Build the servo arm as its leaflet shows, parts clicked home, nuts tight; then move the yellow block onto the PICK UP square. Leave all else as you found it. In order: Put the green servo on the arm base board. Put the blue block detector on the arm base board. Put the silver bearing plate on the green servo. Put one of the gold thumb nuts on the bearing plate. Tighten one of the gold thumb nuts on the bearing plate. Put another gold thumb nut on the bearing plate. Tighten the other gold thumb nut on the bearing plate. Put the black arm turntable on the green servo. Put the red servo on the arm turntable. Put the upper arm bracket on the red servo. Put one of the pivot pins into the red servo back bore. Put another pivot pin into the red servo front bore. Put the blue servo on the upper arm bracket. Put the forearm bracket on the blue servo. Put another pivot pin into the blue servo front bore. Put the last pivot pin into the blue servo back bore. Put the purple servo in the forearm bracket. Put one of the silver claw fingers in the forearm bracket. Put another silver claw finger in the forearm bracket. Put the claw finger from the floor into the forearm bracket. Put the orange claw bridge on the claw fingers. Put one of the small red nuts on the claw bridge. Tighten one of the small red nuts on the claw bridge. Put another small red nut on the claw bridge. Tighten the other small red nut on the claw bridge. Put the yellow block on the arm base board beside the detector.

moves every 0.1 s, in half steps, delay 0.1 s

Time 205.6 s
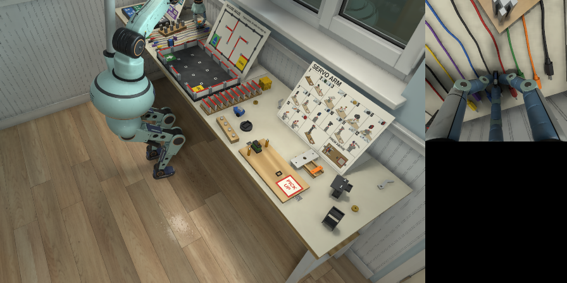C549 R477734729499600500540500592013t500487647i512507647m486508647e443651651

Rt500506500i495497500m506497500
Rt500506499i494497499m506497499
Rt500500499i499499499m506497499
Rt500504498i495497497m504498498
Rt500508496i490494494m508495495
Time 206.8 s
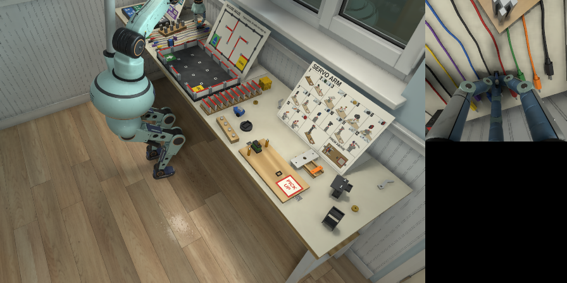C549 R477734729499600500540500592001t500492647i508505647m493504647e443651651

R500462500
R499444498500502500500
R500436492500504500500
R503444474500512500500
R508458452500524500500
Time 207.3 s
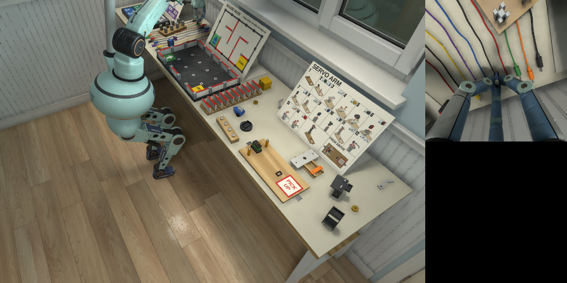C549 R477723728499600501541500591001t500492647i508505647m493504647e443645649

R514472428498538501500
R515484411498546499500
R517488402498550499500t500509495i490492493
R517486400498550501500i489491493m510494494
R517486402500550500500t500511494i487490492m511493493
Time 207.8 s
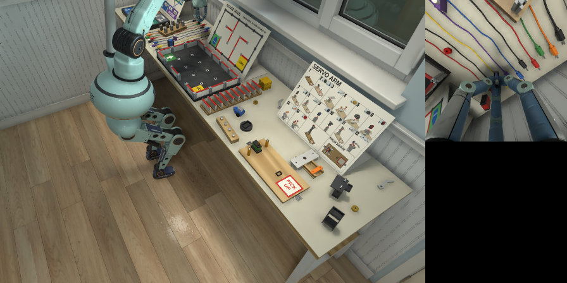C549 R481716708500600500571499571001t500492647i508505647m493504647e444624634

R517488402499550498500i487490491m511492492
R517488400498552499500
R517488400498552501500
R517488400498552501500m511493493
R517488400498550499500
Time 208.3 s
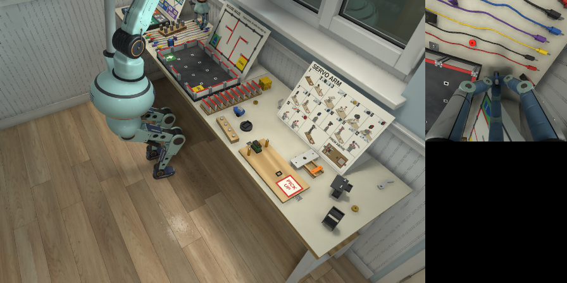C549 R486712681501600500595499530000t500493647i508505647m493504646e443608616

R515488403498548499500
R515488409498546499500
R514490428498538499500
R509494450498526501500
R503496474500514500500
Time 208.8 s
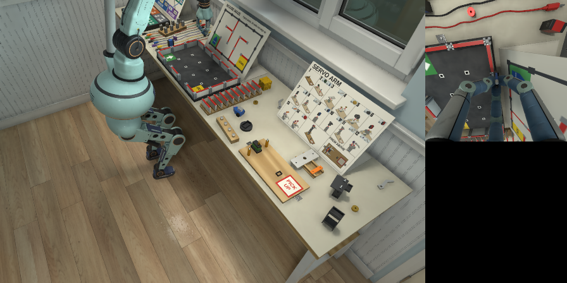C549 R490709656502600499599498486000t500493647i508505647m493504646e439600602

hold
R500500500
hold
hold
B500499500
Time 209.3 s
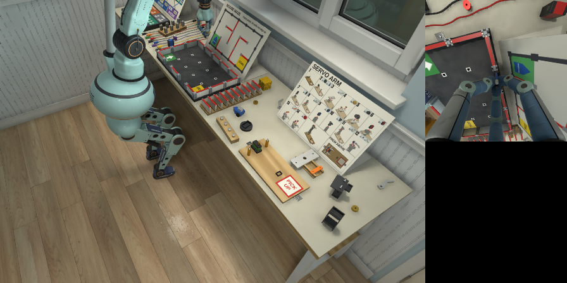C549 R491709653502600499598498480000t500493647i508505647m493504646e438599600

B500497500
B500495500
Rt501511494i488489491m510493493 B500492500
B500490500
B500488500
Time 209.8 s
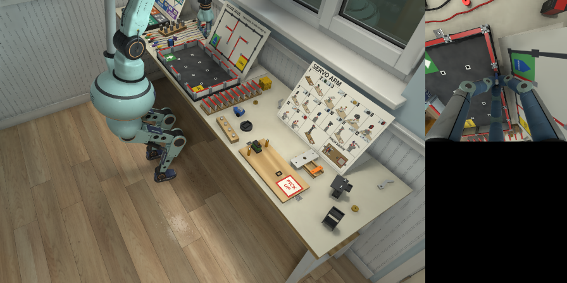C549 R492709651502600499598498480000t500493647i508505647m493504646e439599598

B500487500
B500485500
B499482500
B499480500
B500478501
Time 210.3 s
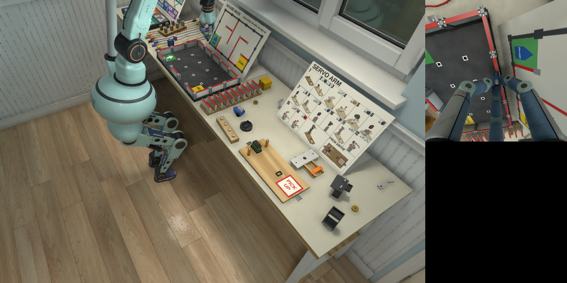C549 R495709643502600499598498480000t500492647i508505647m493504646e442599591

B500477501
B500475500
B499474500
B499472500
B500470500
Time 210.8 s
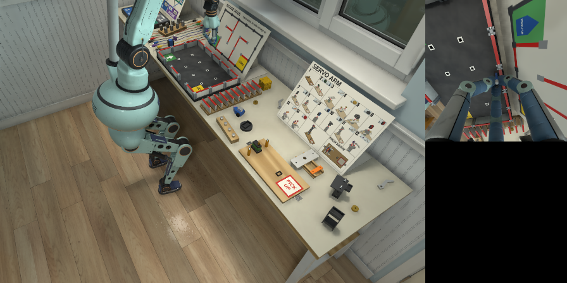C549 R500709630502600499598498480000t500492647i508505647m493504646e447599579

B500469500
B500468500
Rt501511494m509493494 B499466500
B499465501
B499464501
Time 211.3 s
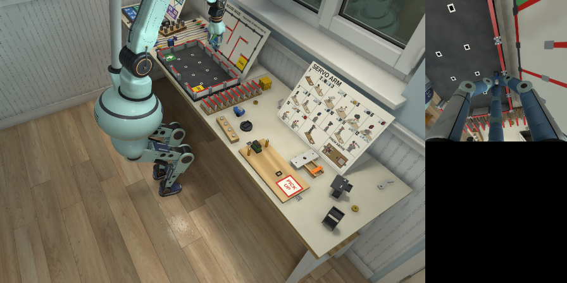C549 R507709614502600499598498480001t500492647i508505647m493504646e454599563

B500463500
B500463500
B500462500
B499461500
B499461501
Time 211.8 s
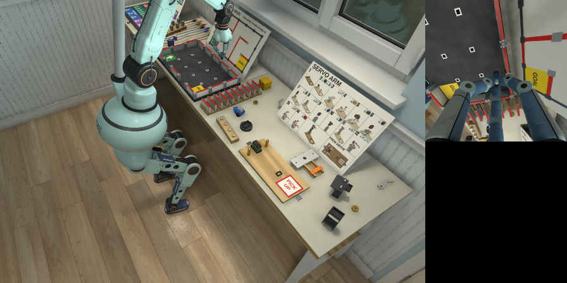C549 R515709595502600499598498480001t500492647i508505647m493504646e462599544

B499460501
B500459500
B500460500
B499460500
B499459500
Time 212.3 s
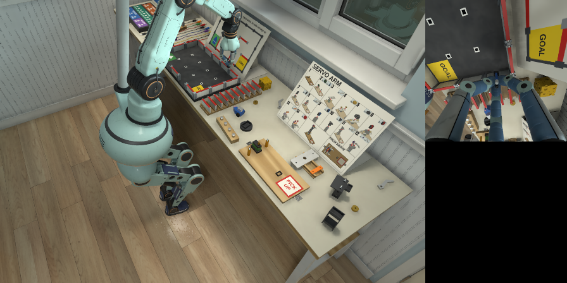C549 R523709575502600499598498481001t500492647i508505647m493504646e470599524

B499460501
Rt501512494m508494495 B500460501
B500460500
B499461500
B499462500
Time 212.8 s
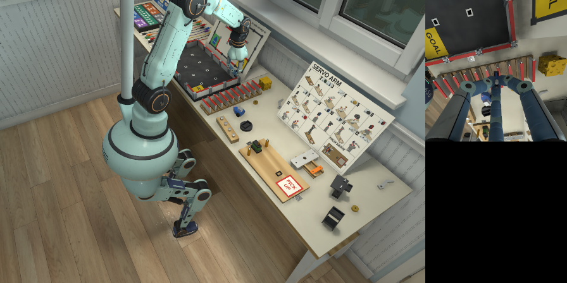C549 R532709555502600499598498481001t500492647i508505647m493504646e479599504

B500463500
B500464500
B499464501
B499465501
B500466500
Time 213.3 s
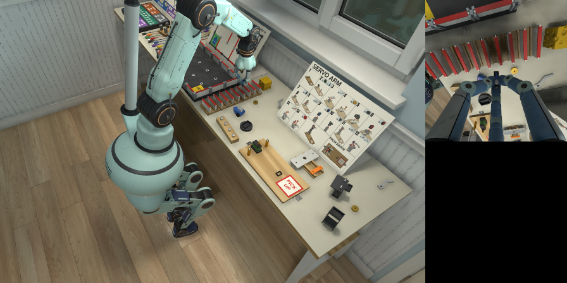C549 R539709536502600499598498481001t500492647i508505647m493504646e487599485

B500468500
B499470500
B499471500
B500472500
Rt501512493 B500473501
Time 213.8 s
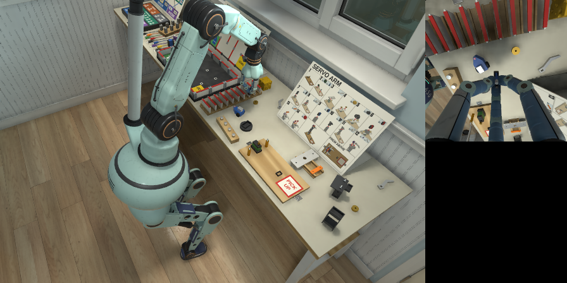C549 R546709521502600499598498481001t500492647i508505647m493504646e493599469

B500475501
B499477500
B499479500
B500481500
B500483500
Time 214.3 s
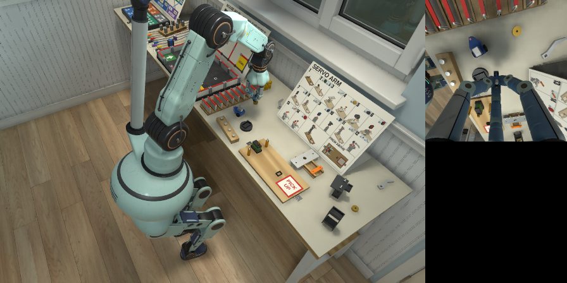C549 R551709510502600499598498481001t500493647i508505647m493504646e499599457

B500485500
B500486500
B500488500
B500491500
B500493500
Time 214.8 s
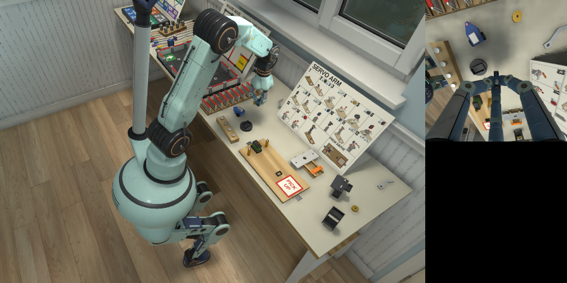C549 R554709502502600499598498481001t500493647i508505647m493504646e502599450

B500495500
hold
hold
hold
R504504476500512500500
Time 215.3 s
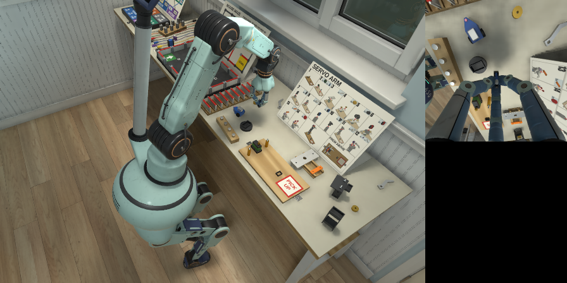C549 R555709501502600499598498481001t500493647i508505647m493504646e503599448

R509508448500526500500
R513510424499538498500
R515512409499546498500
R517512400499550498500
R518514398499552498500t501512493i488489491m507494495
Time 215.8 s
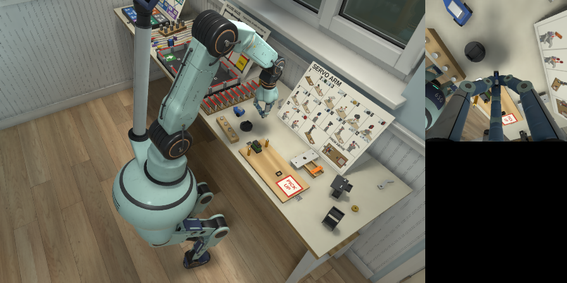C549 R558711483503600499587497452001t500493647i508505647m493504646e501596442

R518514398499552496500t501512493
R516514398499552496500t501512493
R517514400499552498500t501512494m507494496
R518514400499552498500t501512494
R518514398499552496500t501512494
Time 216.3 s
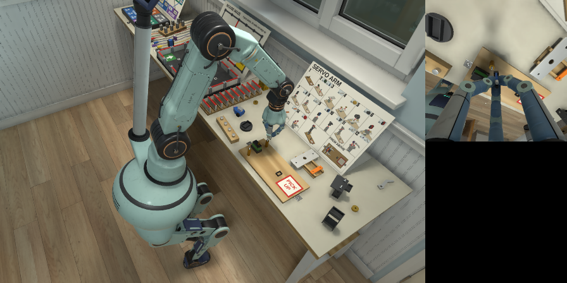C549 R563715455504600498554497416001t500492647i508505647m493504647e500594434

R516514398499552496500t501512493
R515514401499550498500t501512493
R517514408499546498500t501512493
R513516426499538498500t501512493
R509520450498526499500t501512493
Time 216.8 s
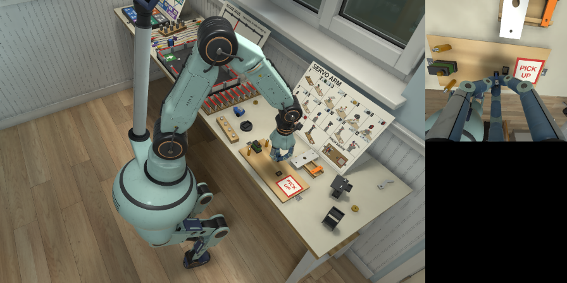C549 R568719428505600497510497401001t500492647i508505647m493504647e503594429

R504528476498512499500t501512493
R502532493t501512493
R502530499t501512494
R500524500t501512494
Rt501512494
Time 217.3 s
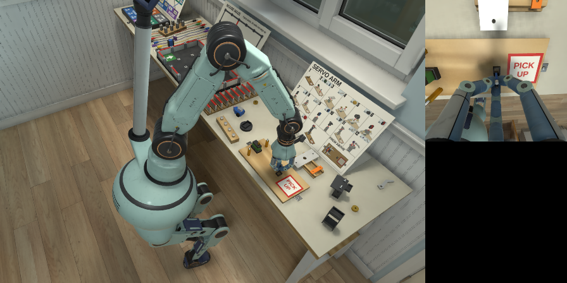C549 R569726423505600496502496400001t500492647i508505647m493504647e509597428

R500504500t501512493
Rt501512493
R500500500500502500500t501512493
Rt501512494i489488492
Rt501512494
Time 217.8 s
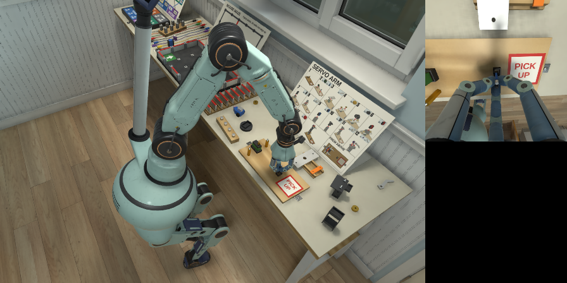C549 R569727423505600496501496400001t500492647i508505647m493504647e510598428

Rt501512494
Rt501512493
Rt501512493
R501502498501502502500t501512493
R503504497501504504500t501512493
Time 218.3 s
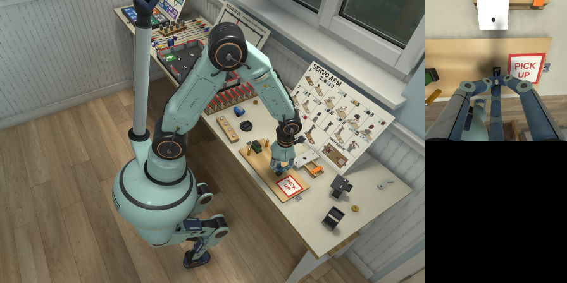C549 R569727423505600496501496400001t500492647i508504647m493504647e510598428

R503502497501504504500t501512493
Rt501512493
R500504500t501512494
R500510500t501512494
R500512500t501512494
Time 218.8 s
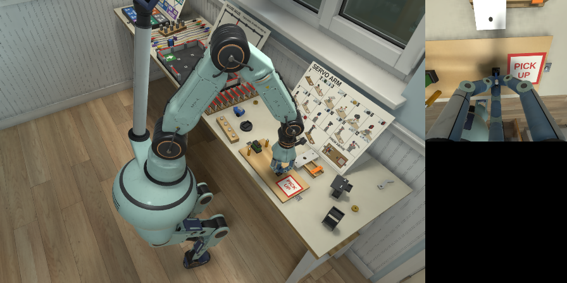C549 R569728423503600497499497400001t500492647i508504647m493504647e511599427

R500512500t501512493
R500512500t501512493
R500510500t501512493
R500508500t501512494
R500506500t501512494
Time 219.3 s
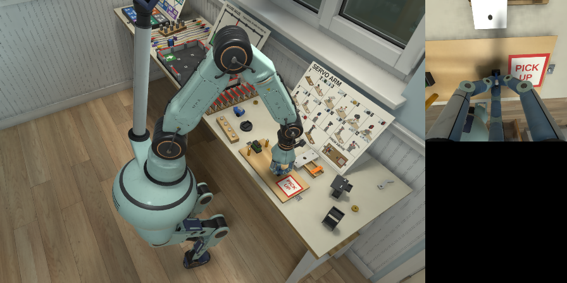C549 R569731423503600497499497400001t500493646i508504647m493504647e513600427

R500500500t501512494
R500496500t501512494
Rt501512493
Rt501512493
Rt501512493
Rt501512494
Rt501512494
Rt501512494
Rt501512493
Rt501512493
Rt501509496i491491494m505496497
Rt500503499i497497498m502499499
Rt500499500i501500500m499501500
Rt500497500i503502500m497502500
Rt500495500i504502500m495502500
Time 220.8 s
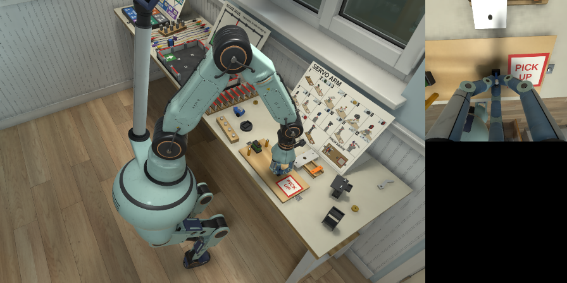C549 R569730423503600497499497400003t500491647i509505648m492504647e513600427

Rt500490499i508504499m492504499
Rt500492499i505503499m494503500
Rt500496500
R500500500m499501500
Rt500501500
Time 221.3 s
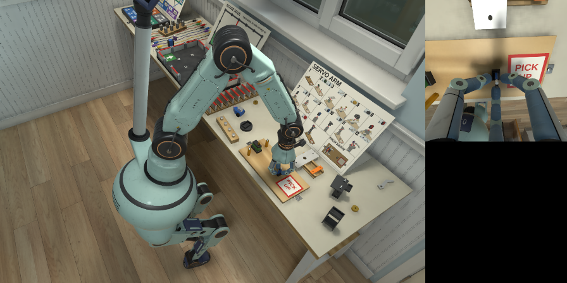C549 R569730423503600497499497400020t500482647i516509646m485508647e513599427

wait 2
R500482500
R501464502i499500500
R503458503500502500500
R512460507500506500500t500493500i505503500m494503500
R530476519502514499500t500482500i516509500m484509500
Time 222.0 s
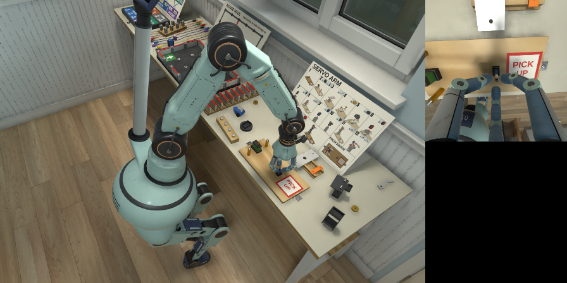C549 R569724423503600497498497400019t500483647i515509646m485508646e509597427

R546494533502520501500t500471500i526514500m475515500
R564502547502528501500t500472500i525514500m475515500
R575504556502534501500
R580506559502536501500
R577506556504536499500
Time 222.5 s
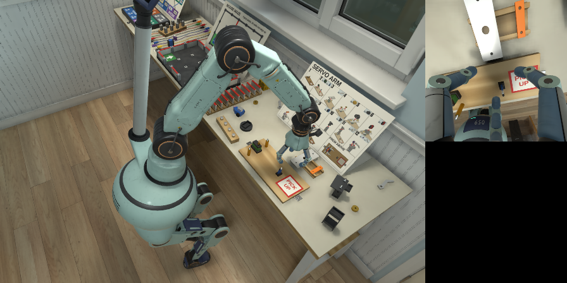C549 R583721433501600498476498403080t500451647i541524647m459524647e516602430

R567504548504530499500
R552506538502524499500
R531514523502514499500
R515520510501506498500
R505514503
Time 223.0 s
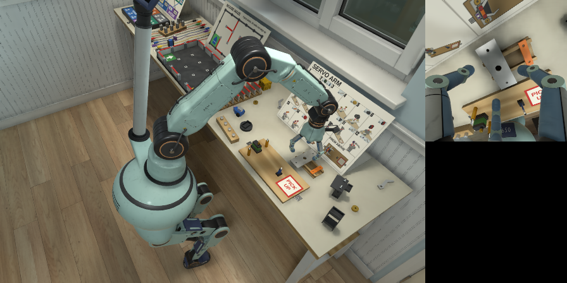C549 R598723445500600499453499412086t500449647i544525646m456526646e528611434

R500506500
R499500498500500500500
hold
R500500500
hold
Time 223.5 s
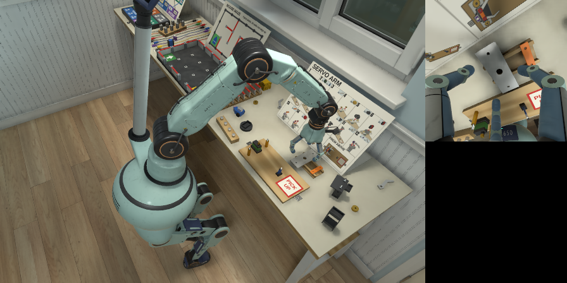C549 R599726445501600499452500412086t500449647i544525646m456526646e528612434

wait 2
R500514500
R500530500
R500536500500498500500
R499536498
R498528499
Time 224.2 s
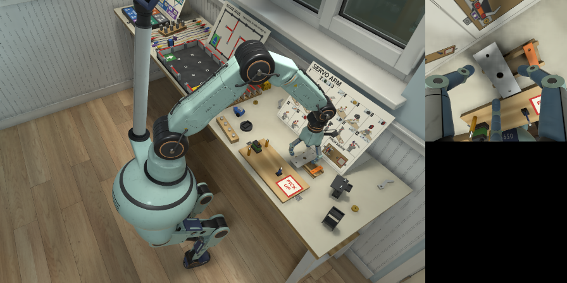C549 R599730445501600499452500412086t500449647i544525646m456526646e531614435

R500520500
hold
R500502500
Rt500506500i495497500m505497500
Rt500512500i489494500m511494500
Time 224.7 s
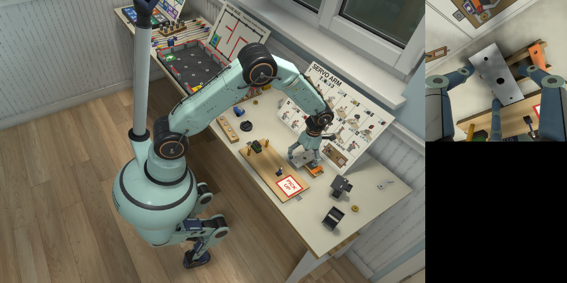C549 R599735445501600499453500412086t500449647i544525646m456526646e532616435

Rt500512500
Rt500501500i498499500m501499500
Rt500504499i494497499m506497499
Rt500505499i493496499m507496499
Rt500507499i492495499
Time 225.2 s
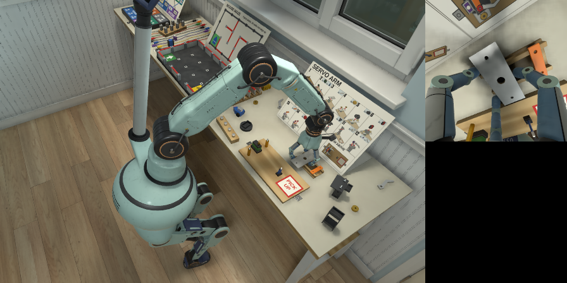C549 R599735445501600499453500412069t500458647i536521646m463521646e532616435

Rt500506499i492495498m507497499
Ri491495498
Rm506499499
Ri492495498
R500498500m506500499
R500482500
R500462500
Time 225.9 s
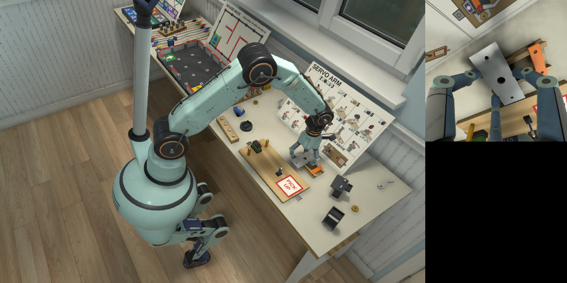C549 R599735445501600499453500412062t500461646i535520646m467518646e532616435

R498446501
R492438502
R477446506
R457460510m506501499
R434474516
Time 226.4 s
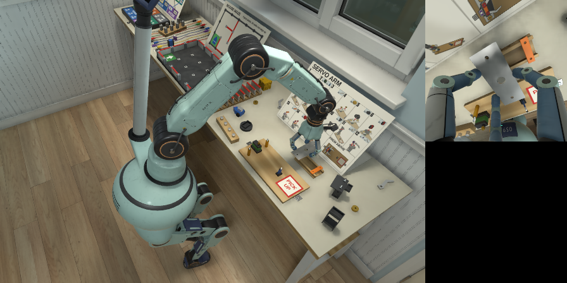C549 R597722446501600500453500412062t500462646i535520646m467518646e525609434

R415484521
R407488523498500501500m505497499
R405490524
R403490524
R405490524500502500500
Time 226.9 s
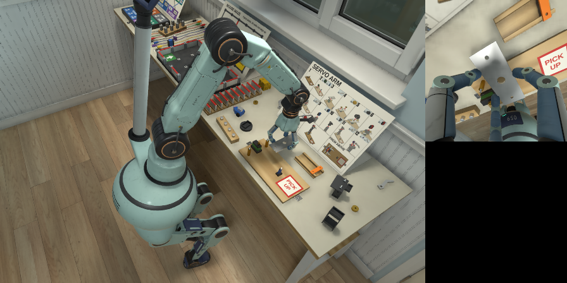C549 R574717451502600499453500412061t500462646i535520646m467517646e509598434

R411490522
R418492520m505501499
R442502514
R465512507
R483522505
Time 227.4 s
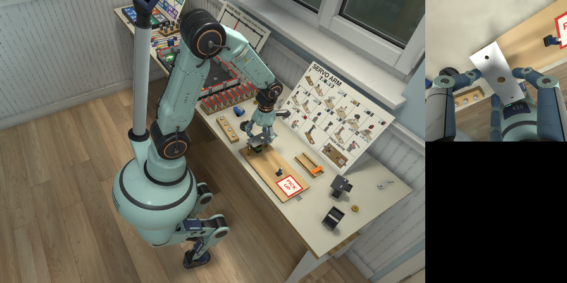C549 R551716456503600499452500412061t500462646i535520646m468517646e493591432

R495528503
R501528502
R502522499
R500512500
hold
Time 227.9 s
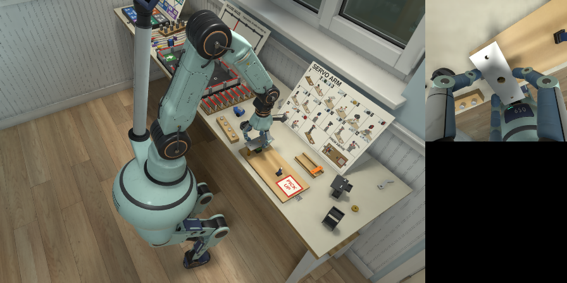C549 R550722457502600499452500412061t500462646i535520646m468517646e497593434

R500500500
Rm506501499
hold
hold
R499500498501498502500
R499502498
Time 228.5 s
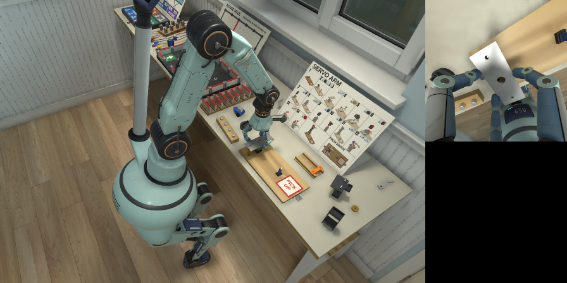C549 R550722457502600499452500412061t500463646i536520646m468517646e497593434

R501506498501500502500
R501510498
R500514500
R500516500
R500516500i491495499m504499500
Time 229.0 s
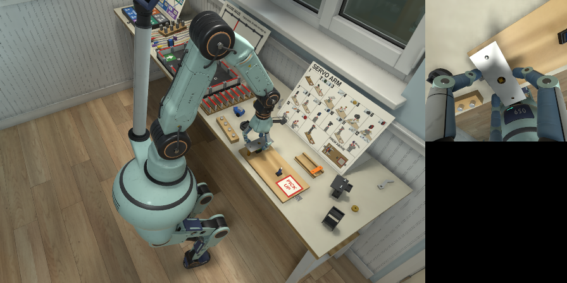C549 R550725456501600499453500412060t500463646i536520646m469517646e499594435

R500510500
hold
hold
R500502500
hold
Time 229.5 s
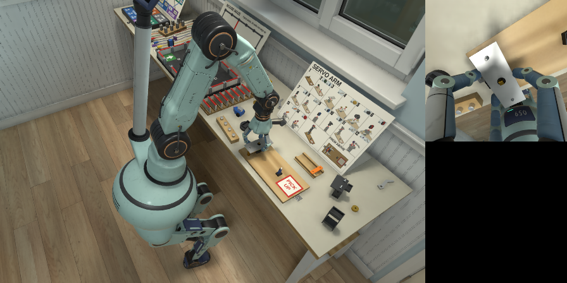C549 R550726456501600499453500412059t500463646i535521647m469516646e501594435

hold
hold
R500492500
R500482500m505501499
R500476500
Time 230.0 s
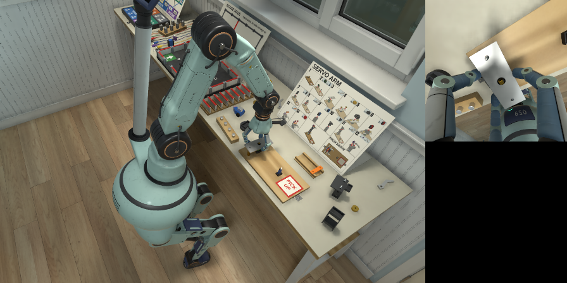C549 R550725456501600499453500412059t500463646i535520647m470516646e500594435

R498478501t500504499i494494498m502501499
hold
R500496500m499500499
hold
hold
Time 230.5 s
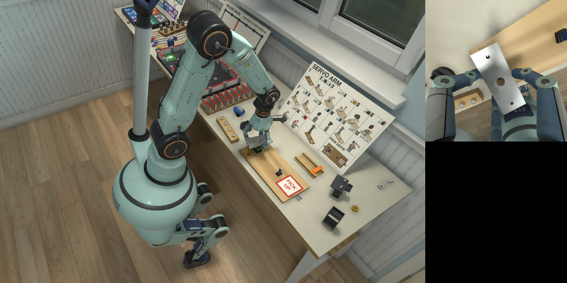C549 R550722456501600499453500412057t500463646i534520646m471516645e497593434

Ri495493499
hold
hold
R499502498502496493500
R499506496503494487500
R497508497505494486500
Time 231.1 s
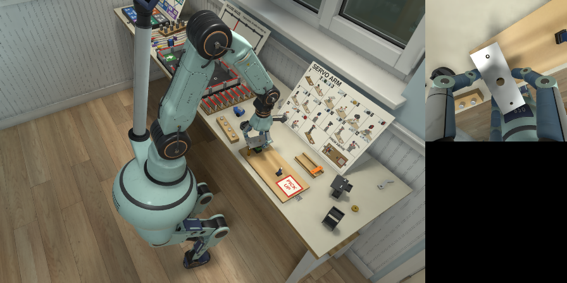C549 R550722456501600500453500412057t500463646i534519647m471516645e497593434

R498508499505494486500
R499508498
R500508500
R500512500
R500516500m500500501
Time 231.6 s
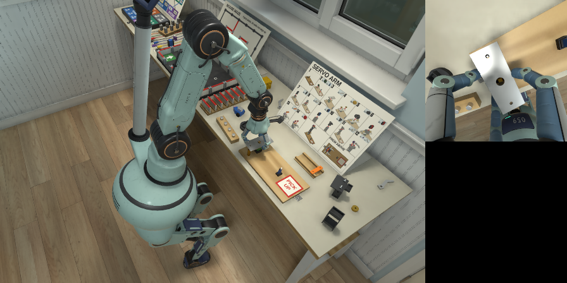C549 R550724456511599503458507410057t500463646i534519647m471516645e495592433

R500514500
R500510500
R500506500t500505500i491496498m504499500
Ri491496498
Rm504499499
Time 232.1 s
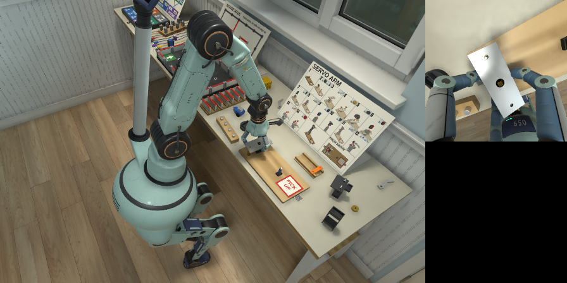C549 R550727456511599503458507410054t500466645i533518647m471516646e498593434

Rt500501500i494496499m501500500
Ri495497499m499501500
Rt500499500i496498499m497502501
Ri497498500m497502501
R498490501t500499501m497502501
R498480501t500499501
R501476502i497498499
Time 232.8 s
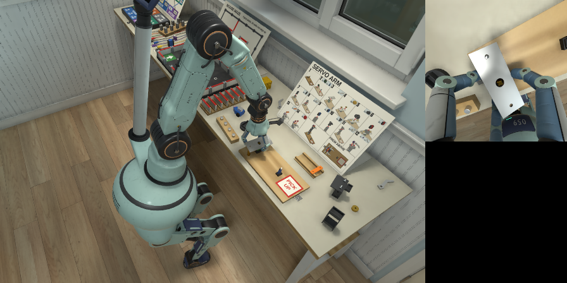C549 R550727456511599503458507410055t500465646i533519647m471517646e497593434

R500476500m499501500
R500484500i498499499
Rt500501499
hold
Rt500499500i501500501m499501501
